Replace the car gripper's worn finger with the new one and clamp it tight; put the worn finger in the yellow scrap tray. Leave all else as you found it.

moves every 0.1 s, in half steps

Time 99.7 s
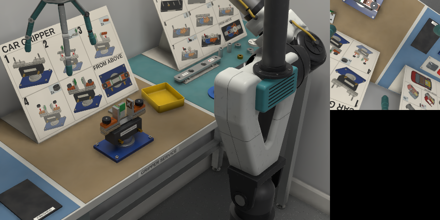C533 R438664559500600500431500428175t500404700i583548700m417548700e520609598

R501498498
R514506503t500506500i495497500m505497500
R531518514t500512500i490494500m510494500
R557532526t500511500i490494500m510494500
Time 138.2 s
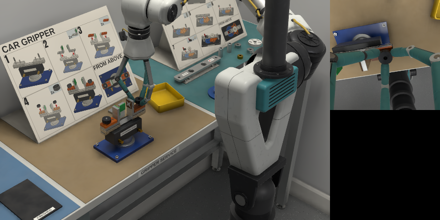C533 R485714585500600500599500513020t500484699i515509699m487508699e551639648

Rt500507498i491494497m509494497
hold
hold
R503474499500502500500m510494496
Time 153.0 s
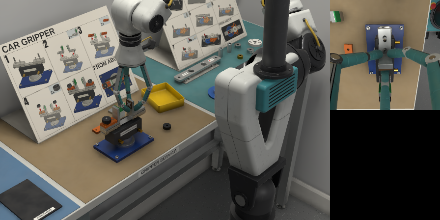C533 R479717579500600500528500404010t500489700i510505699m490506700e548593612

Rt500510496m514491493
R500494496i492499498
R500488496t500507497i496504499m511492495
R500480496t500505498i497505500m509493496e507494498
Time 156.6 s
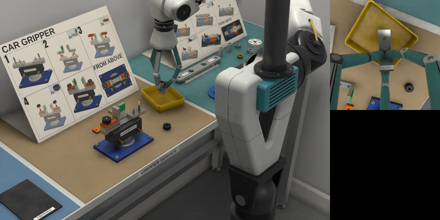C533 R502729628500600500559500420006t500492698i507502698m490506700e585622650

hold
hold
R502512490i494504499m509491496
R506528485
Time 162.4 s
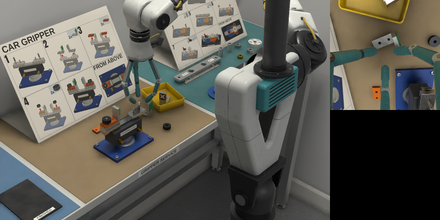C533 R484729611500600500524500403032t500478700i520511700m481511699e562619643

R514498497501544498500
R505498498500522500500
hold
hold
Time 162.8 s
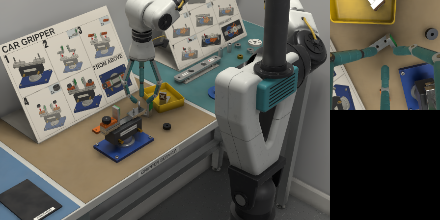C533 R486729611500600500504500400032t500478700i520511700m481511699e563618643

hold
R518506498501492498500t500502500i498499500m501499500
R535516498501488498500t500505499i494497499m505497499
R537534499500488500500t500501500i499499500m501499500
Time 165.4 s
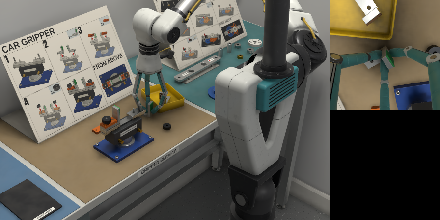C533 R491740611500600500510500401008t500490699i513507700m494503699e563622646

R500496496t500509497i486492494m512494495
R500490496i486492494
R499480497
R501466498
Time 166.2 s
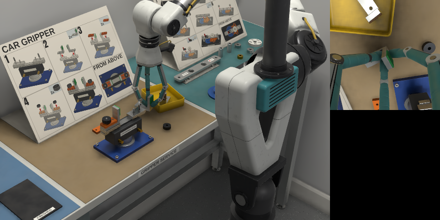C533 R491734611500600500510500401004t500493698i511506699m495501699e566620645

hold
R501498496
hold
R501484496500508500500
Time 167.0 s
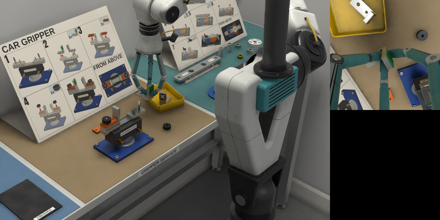C533 R491724611500600500491500400004t500493698i511506699m495501699e569614643

R496386488500586500500e528436459
R492398476501592498500e514436452
R485414460501596498500e496436443
R478436440501600498500e478436434
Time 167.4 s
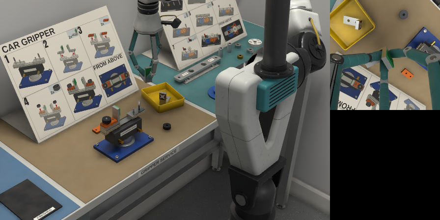C533 R490705608500600500436500423004t500493698i511506699m495501699e572602634

R469458422500602500500e462448437
R463478405500606500500e446460439
R457490392500612500500e436474444
R458502390498610499500e431476440
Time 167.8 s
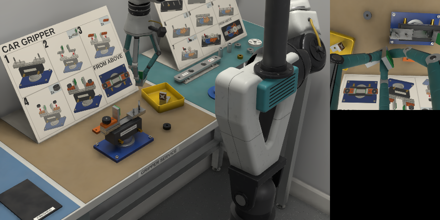C533 R484702592500600500403500475004t500493698i511506699m495501699e564594623

R463514399500600500500e434486449
R471526423500578500500e445498469
R483534453499548502500
R493530478497522501500
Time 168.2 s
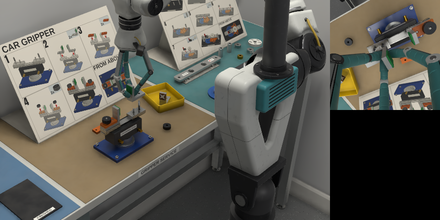C533 R479706580500600501402500517004t500493698i511506699m495501699e554592615

R500518494
R501506496i486493495m512497495
hold
hold
R499500497
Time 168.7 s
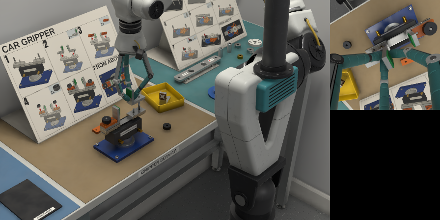C533 R479708579500600499402500519004t500493698i511507700m495501698e553593615

R501504498
R501506498
R501506496m512497496
R500504496
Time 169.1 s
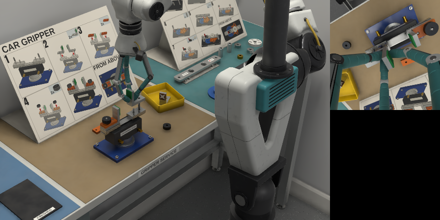C533 R479709579500600499402500519004t500493698i511507700m495501699e552593615

R500504496
R499504497
R501504498
hold
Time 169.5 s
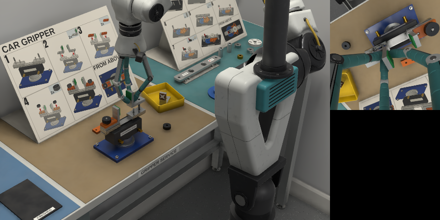C533 R479710579500600499402500519004t500493698i511507700m495501699e552594615

R501500496
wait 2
R499502497
R499506497
R499510497
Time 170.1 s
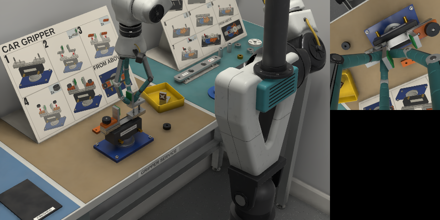C533 R479711579500600499402500519004t500493698i511507700m495501699e551594615

R500512496
R501512496
R501512496i487492495
R501512498
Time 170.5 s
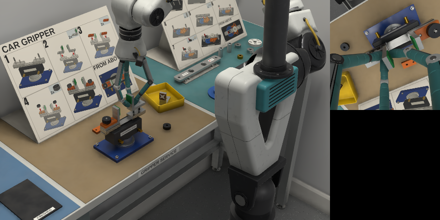C533 R479713579500600499402500519004t500493698i511507700m495501699e550594615

R499512497
R499512497
R499510497
R501510496e493500495
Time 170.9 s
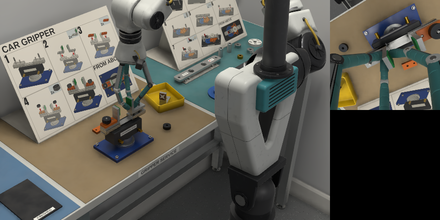C533 R479715579500600500402500519004t500493698i511507700m495501699e549595615

R501512496e494500493
R500510496e495500496
Re496504500
hold
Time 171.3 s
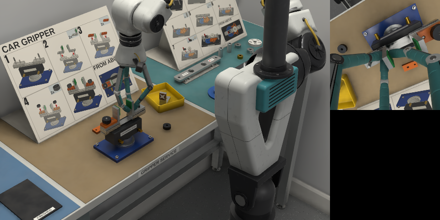C533 R479717579500600499402500519004t500493698i511506700m495501699e548595614

hold
Rt500503499i493496498m506498498
Rt500499500i500500501m501500500
Ri501500500m499501500
Rt500499500i501501500m499501500
Rt500498500i502501499m498502500
Rt500497500m498502500
Rt500490500i506504499m489508500
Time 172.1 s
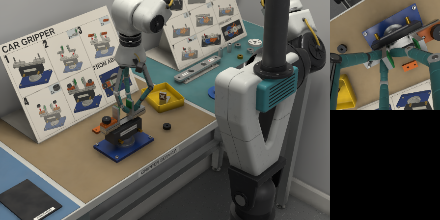C533 R479717579500600499402500519011t500489699i514508700m492503699e548595614

Rt500488500i507504500m488509500
R501498498i505503500
Rt500497501i502501501
R499482497i502501501
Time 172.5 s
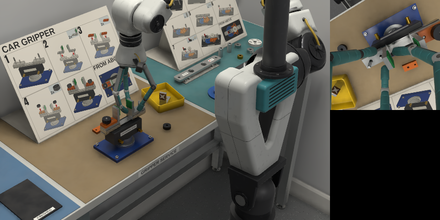C533 R479717579500600499402500519031t500478699i518510699m481511699e548595614

R499454497
R485434505502482501500i502501500
R463430518502454501500i500500499e507520533
R435448536500422500500e481548546
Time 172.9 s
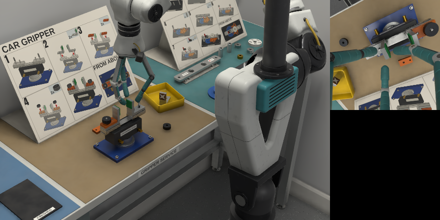C533 R477709580499600500400499509033t500478700i520511700m480511699e551595617

R415472549501396498500e459570553
R408502553501388498500e444586552
R413530549500390500500e438590545
R430558538500410500500
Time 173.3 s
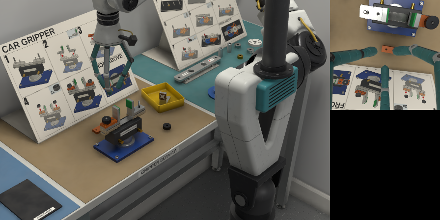C533 R463707589500600499413500451032t500478700i519511699m480511699e543608625

R452584525502438501500
R474606512502464501500e459566519
R488620504e465560515
R496614499e469552510
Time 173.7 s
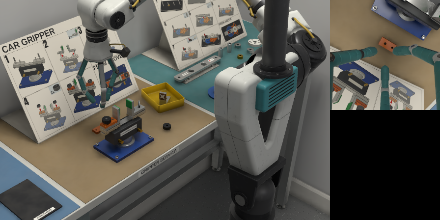C533 R456723593501600500431500428032t500478700i519511699m480511699e534620628

R501596498e476544508
R501566496501500503500
R501534496
hold
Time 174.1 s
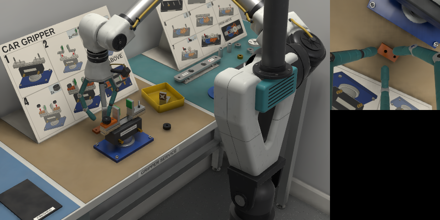C533 R456737593500600500431500427032t500478700i519511699m480511699e531626629

hold
hold
R501514496500504500500t500497500i502501501m498501501
R500528496500508500500
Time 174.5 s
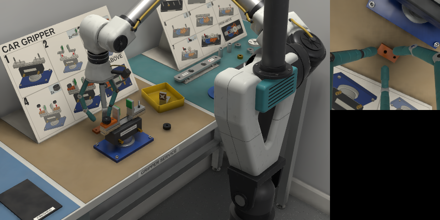C533 R456738593500600500431500428033t500477700i520511699m480512699e531626629

R500534494i502501500
R500528496
R500516496
hold
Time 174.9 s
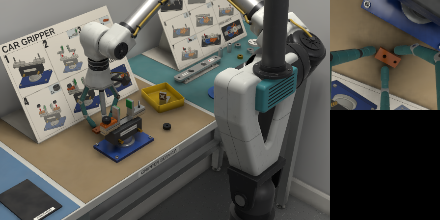C533 R456743592500600500429500430037t500475700i522512699m479512700e529628629

hold
hold
Rt500503500i498499500m503498500
Rt500505500i496498500m505497500
Rt500505500m505497499
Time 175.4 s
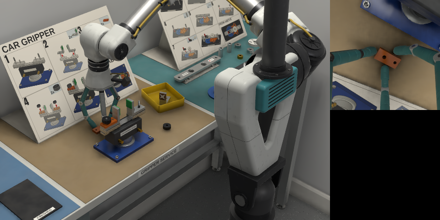C533 R456743592500600500429500430031t500478700i520511699m481511700e529629629

Rt500505500i496498500m505497499
Rt500505500i496498500m505497500
Rt500501500i496498500m500500501
Rt500503499i496498499m504498499
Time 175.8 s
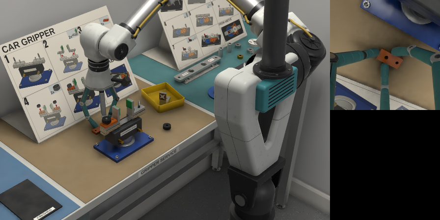C533 R456743592500600500429500430024t500482700i517510700m485509700e529629629

Ri496498498m505498497
Rt500503499
R501500498
R501502498m504498499
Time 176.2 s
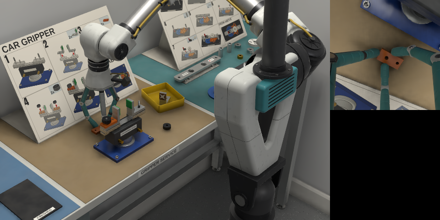C533 R456743592500600500429500430023t500483699i517509699m485508699e529629629

hold
R501502498
hold
hold
R499490497
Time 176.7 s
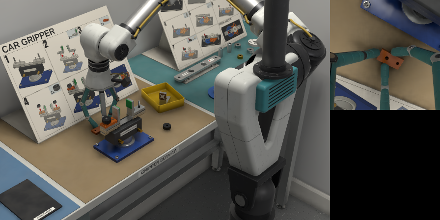C533 R456744592500600500429500430023t500483699i517509699m485508699e529629629

R499478497e505488498
R499462497
R501456496
R501466496
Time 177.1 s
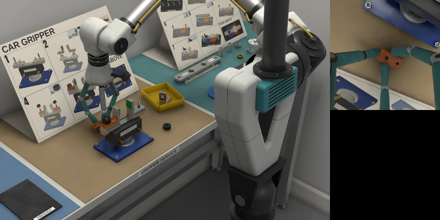C533 R456738592500600500429500430023t500483699i517509699m485508699e530626629

hold
Ri495499499m505499499
hold
hold
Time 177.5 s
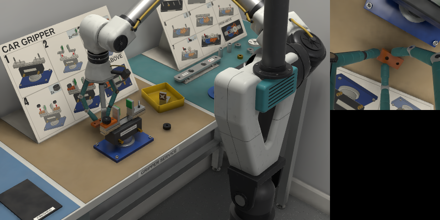C533 R456737592500600500429500430023t500483699i516510699m485509699e531625629

R501472498
R501442498
R499406497e524460494
R501386496e525454490
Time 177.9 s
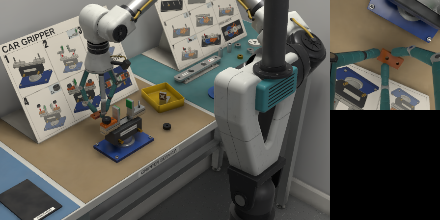C533 R456727592500600500429500430023t500484699i516510699m485509699e533622629

R504380495t500501500e531450490
R513388494e534456494
R533402491e545456500
R556418487e555458506
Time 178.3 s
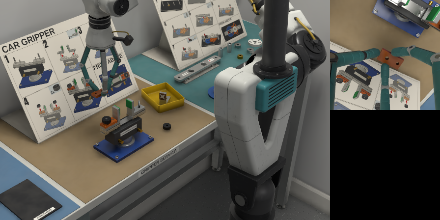C533 R459709592500600500429500430023t500483699i516510699m485509699e539613628

R580442481i495499499e567462515
R596462478501498498500e576468520
R607482478e580472521
R609494477501496498500e579480523
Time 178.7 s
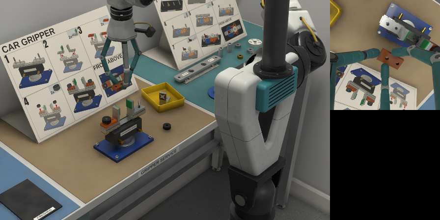C533 R475703589500600500429500429023t500483699i516510699m485509699e552607630

R593518479e560492522
R566542482e533506521
R531552486e502512511
R503544486e485512505
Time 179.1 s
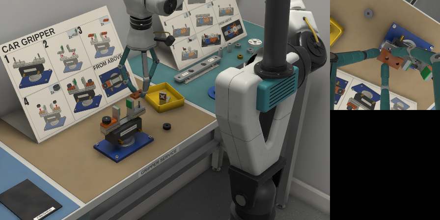C533 R486709587500600500430500428023t500483699i516510699m485509699e559606633

R494526487
R495510490498500499500
hold
hold
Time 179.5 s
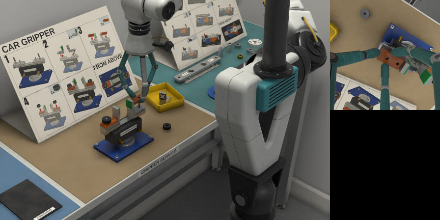C533 R485712586500600499430500429023t500483699i516510699m485509699e557607633

hold
R499498497
R499500497
R499502497
R499506497502500501500
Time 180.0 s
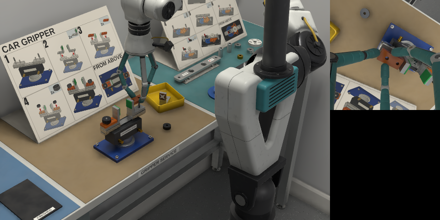C533 R485712586500600499430500429023t500483699i516510699m485509699e557607633

R499508497
R501510498
R501510498
R501510498i496499499m506499499
